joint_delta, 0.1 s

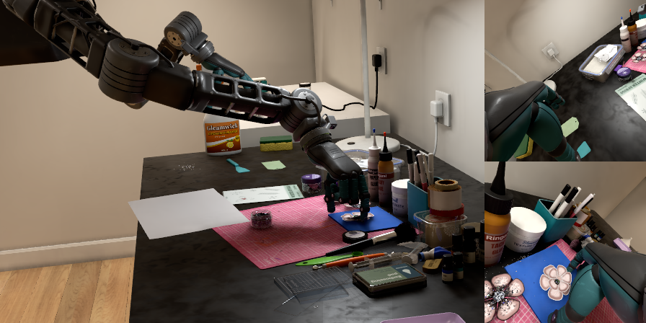R joints 47 45 -62 62 26 -66 88, 629 -504 25, 1 -3 -100, 50 -87 3, 51, tips 15 2 124, 15 92 125, 7 44 74, -10 41 66. L joints 30 4 -54 111 -3 -103 53, 457 -48 184, 0 0 -100, -100 0 0, 96, tips 15 12 123, 21 -106 124, 4 -106 125, -13 -107 122. Torso joints 526. Camera 303 -1830 462, 9 97 -23, 99 -11 -8

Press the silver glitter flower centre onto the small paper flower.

R498498500505497495505501t499500500i500499500m500500500r500500500
